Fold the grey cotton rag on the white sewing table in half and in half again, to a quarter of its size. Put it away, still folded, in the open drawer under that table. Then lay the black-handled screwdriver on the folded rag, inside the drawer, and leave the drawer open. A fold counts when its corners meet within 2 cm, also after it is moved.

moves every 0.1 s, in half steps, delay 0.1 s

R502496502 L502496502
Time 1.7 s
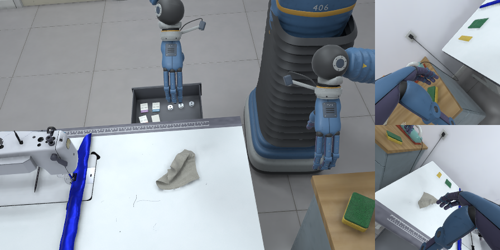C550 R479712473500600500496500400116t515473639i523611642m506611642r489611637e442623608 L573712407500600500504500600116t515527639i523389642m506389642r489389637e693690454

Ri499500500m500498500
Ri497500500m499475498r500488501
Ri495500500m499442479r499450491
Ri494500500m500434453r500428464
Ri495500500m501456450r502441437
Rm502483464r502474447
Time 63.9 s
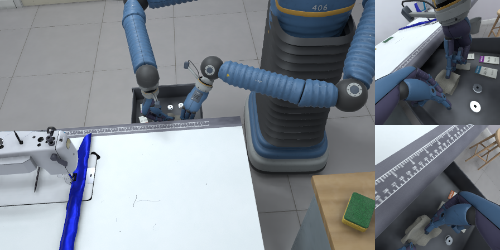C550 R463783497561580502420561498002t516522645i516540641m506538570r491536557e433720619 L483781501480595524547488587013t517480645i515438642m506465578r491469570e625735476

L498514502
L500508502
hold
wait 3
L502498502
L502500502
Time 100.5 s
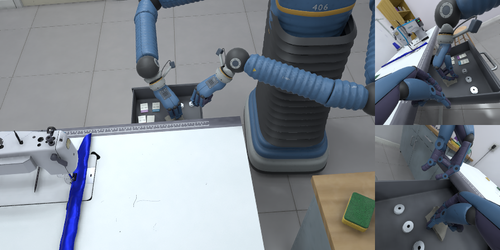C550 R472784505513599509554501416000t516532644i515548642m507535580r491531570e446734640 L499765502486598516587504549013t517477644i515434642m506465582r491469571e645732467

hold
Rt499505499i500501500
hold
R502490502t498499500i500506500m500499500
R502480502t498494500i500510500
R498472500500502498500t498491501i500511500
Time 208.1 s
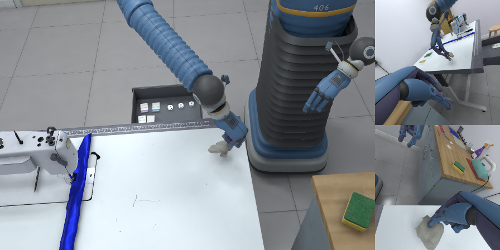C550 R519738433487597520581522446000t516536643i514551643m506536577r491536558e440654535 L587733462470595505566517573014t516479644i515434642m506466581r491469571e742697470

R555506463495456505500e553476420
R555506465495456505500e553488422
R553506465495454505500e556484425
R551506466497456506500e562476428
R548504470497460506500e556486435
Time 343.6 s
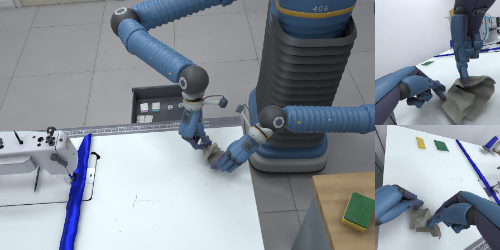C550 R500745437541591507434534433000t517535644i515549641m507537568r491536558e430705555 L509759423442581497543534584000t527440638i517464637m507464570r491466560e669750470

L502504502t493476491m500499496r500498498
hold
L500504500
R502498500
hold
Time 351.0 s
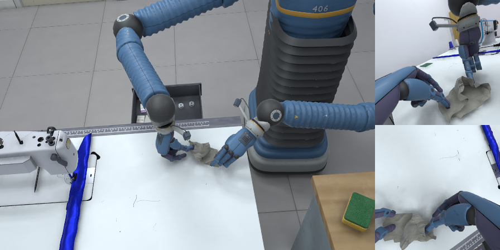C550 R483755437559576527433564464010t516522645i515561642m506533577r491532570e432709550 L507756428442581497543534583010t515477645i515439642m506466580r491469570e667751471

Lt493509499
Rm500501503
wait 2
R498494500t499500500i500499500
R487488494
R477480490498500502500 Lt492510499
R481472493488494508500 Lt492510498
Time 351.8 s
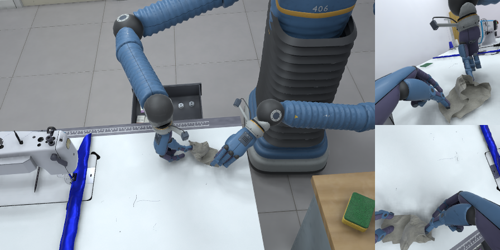C550 R481754436559576527432564464011t516522645i515561642m506534578r491531571e432709550 L507756428442581497543534583010t515477645i515439642m506467580r491469570e667751471

R490464498477488514500
R500456502464482522500
R507454505457478525500
R514464511455474522500
R518476511454472516500 L502506500
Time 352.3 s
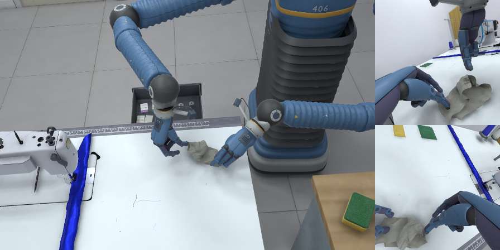C550 R479745435542590511431539439010t516522645i515561642m506534578r491531571e429704558 L507756428442581497543534583010t515478644i515439642m506467580r491469570e667751471

R518484511454470510500
R516488511454468508500
R516492511454466508500
R518494511454466508500t499500499
R519494509454466508500m500501503
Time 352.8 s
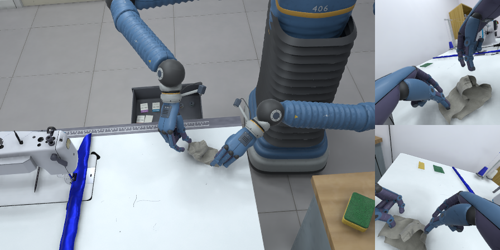C550 R483743436532593483451501413010t516522645i515561642m506534578r491531571e425693577 L507756428442581497543534583011t515478644i515439642m506467580r491469570e667751471

R517496509454466508500
R516498511456468506500
R516498511460470505500 L502508500
R513498508471478503500
R509500506482486501500
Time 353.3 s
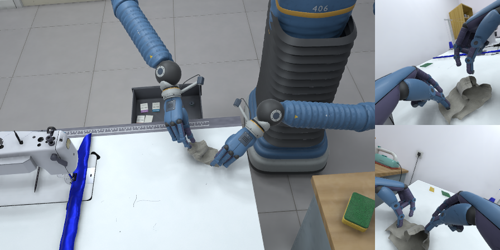C550 R487742437535584458479463409009t517524644i515561642m506535580r491531571e425681590 L507756428442581497543534583011t515478644i515439642m506467580r491469570e667751471

R506498503492492501500
Rt499498499
hold
hold
R506506513
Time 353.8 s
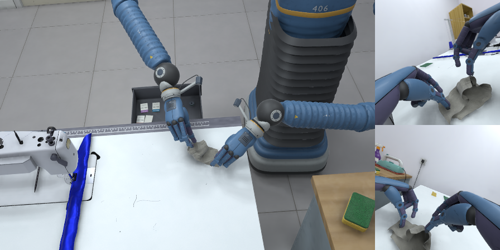C550 R488742438536582455484458411008t517525644i515561642m506535580r491531571e425680591 L507756428442581497543534584011t515478644i515439642m506467580r491469570e667751471

R514516525 L502506502
R520528526498502500500
R521536518
R518536501500500500500
R510530488
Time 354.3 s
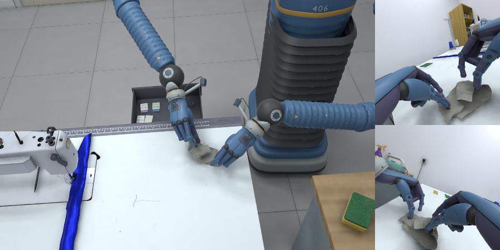C550 R492750442536581454483457411008t517525644i515561642m506535580r491531571e425680593 L507756428442581497543534584011t515478644i515439642m506467580r491469570e667751471

R504524487
R503520494 L502506500
R502512500t498497500m501500501
hold
Lt493508499
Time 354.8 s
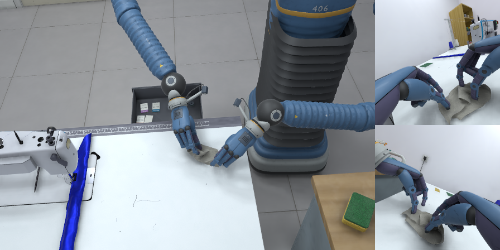C550 R493756440536581454483458411009t517524644i515561642m506534580r491531571e425685589 L507756428442581497543534583011t515478644i515439642m506467580r491469570e667751471

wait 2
R502498500
hold
R502500498
Lt493508498
Rt497498500
hold
Rt496498500
hold
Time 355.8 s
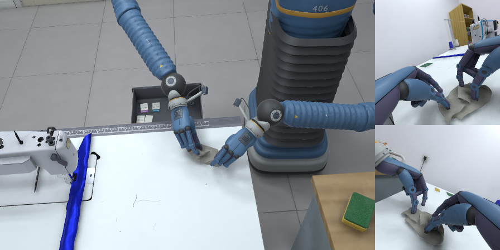C550 R493756439536581455483458411009t517523645i515561642m507534580r491531571e425685588 L507756428442581497543534584011t515478644i515439642m506467580r491469570e667751471

R502502500t495497500
R493502503
R485502505t494497499
R479504506
R477508506t493495499 L500508500
R477508506t493494499
R477510506t492492499 L502506500t493507499
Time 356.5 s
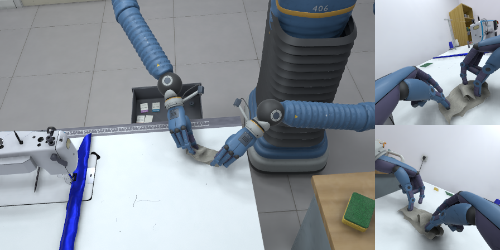C550 R489756441537581455483458411007t518526645i515561642m507535580r491531571e425683590 L507756428442581497543534584011t515478644i515439642m506467580r491469570e667751471

R475512506t491491499
R475512506t490489499 L502508500
R475512506t488487499
R474514508t487486498 L500508500
R474514508t487484498
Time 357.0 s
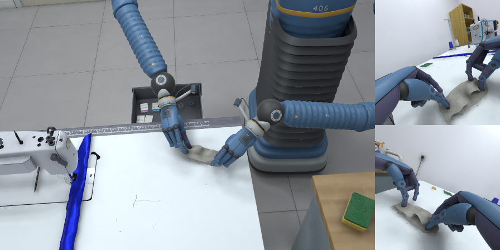C550 R483756442537581454483458411004t519529645i515561642m507535580r491531571e425680593 L507756428442581497543534584010t515478645i515439642m506467580r491469570e667751471

R473516505t486482497
R472516507t484479497 L502506500t493508498
R474516508t483477496
R483514505t481474495 L500508500
R489514504t480471495
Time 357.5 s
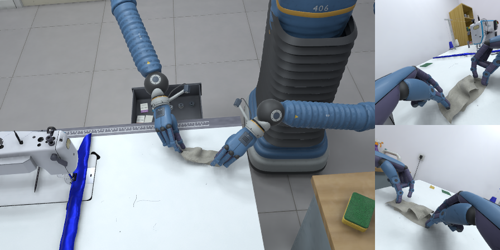C550 R477757443537581454483457411000t520533645i515561642m507535580r491531571e425679596 L507756428442581497543534584010t515478644i515439642m506467580r491469570e667751471

R493514505t480469494 L502506500
Rt479467493
R495512505t479465493
R497502506t479464492
R499490506t479464492
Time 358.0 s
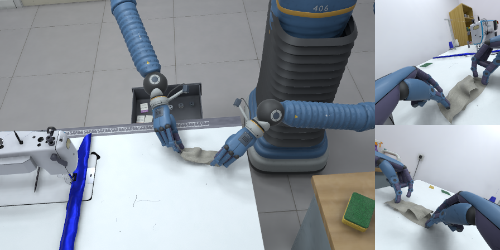C550 R477757443537580454482457411000t520533645i515561642m507535580r491531571e425679596 L507756428442581497543534584010t515478644i515439642m506467580r491469570e667751471

R507474507501498506500
R516466503t486475493
R514460499501498504500t493489496m501503501 L502506500
R510464500t501503500m501504499
R508480501t504507500m501503501
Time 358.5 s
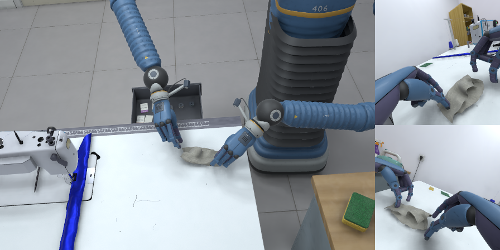C550 R477751444535582455484458411017t511513644i515561642m505530580r491531571e425673597 L507756428442581497543534583010t515478644i515439642m506467580r491469570e667751471

R504490501t504506499m500503501
R502496500m500502501 L502506500
Rm500502501
Rt499496499i500501500 L502504500
R506498501t499492499i500504500 L502492502
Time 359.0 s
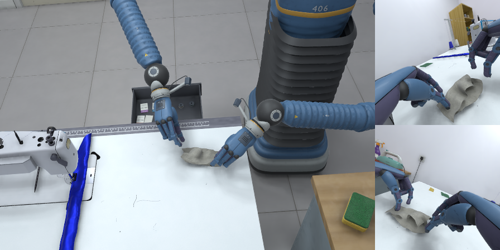C550 R478748444535582455485458411007t516525644i515561642m506534580r491531571e426672597 L507756428442581497543534584010t515478644i515439642m506467580r491469570e667751471

R510498500t499488499i500507500 L499478504
R513498498t499486498i500509500 L494470513498494500500e480492498
R514500499t499485498i500510500 L486470524496488499500t499501500e469496503
R518500499500500498500t499485498i500510500 L475482536492484499500t501500500e463496503
R519500497 L473494540492482499500t501499500e460488499
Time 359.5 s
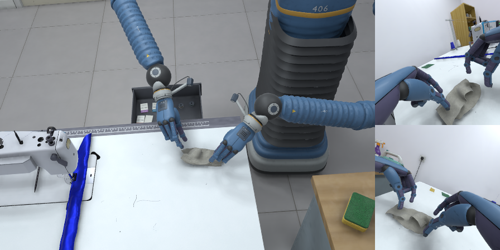C550 R480749443535582455485458411023t516515644i515572642m506535581r491531571e425673596 L505751430442581493540535585011t514479644i515439642m506467580r491469570e664750470

R519500497 L473498538492480501500e460478495
R519500497498500500500 L476502534492482501500m500499501e463472491
R519500497t499498499 L484510523494488499500t499501499e473476493
R517500497t499498500m501500499 L492516511e485484495
R514500499 L498520500e495486495
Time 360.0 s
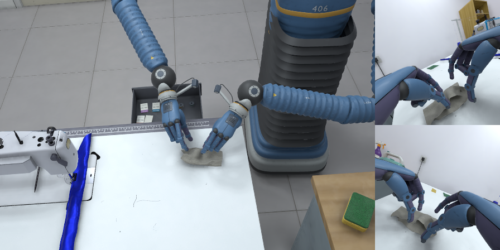C550 R485750442536582455484458411036t516506644i515579642m506535581r491531571e425676594 L499752438445581479526541587009t516477644i515439642m506466581r491469570e656745469

R510500500 L501520496t499503499e497486493
R506498501 L503510496m500499501e497492495
Le494498499
Lm500500501
Lt497505499
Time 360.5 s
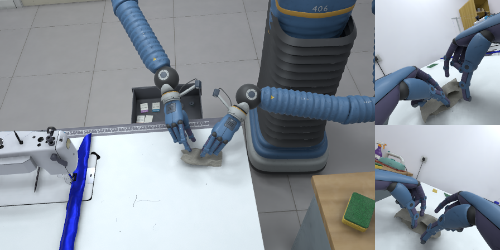C550 R487750442536582455484458411038t515504644i515579642m506535581r491531571e425677593 L498756437445581478526541587007t517474644i515439643m506466581r491469570e657742467

Lt496506500
L500500502m500500499
L500502502t495507500
L500504500
Lt496507500
Lt495507499
Lt495508499
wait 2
R504500489500500498500 Lt494508499
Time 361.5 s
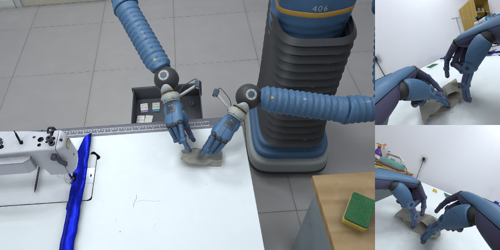C550 R487750442536582455484458411038t515504644i515579642m506535581r491531571e425678593 L498756437445581479526541587009t516476645i515439642m506466580r491469570e657741467

R506504477 Lt494509499
R508506469
R508506467 L502506502
R506502465 Lt494510499
R504500464
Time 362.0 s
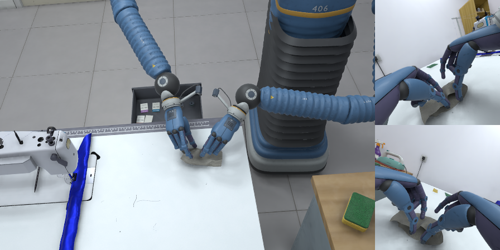C550 R488752435537581455484458411038t515504644i515579642m506535581r491531571e425684587 L498756437445581479526541587009t516476645i515439642m506466580r491469570e657741467

R500496464
R498496465 Lt494511498
R496496465
R498496465 Lt493511498
R497496463 Lt493512498
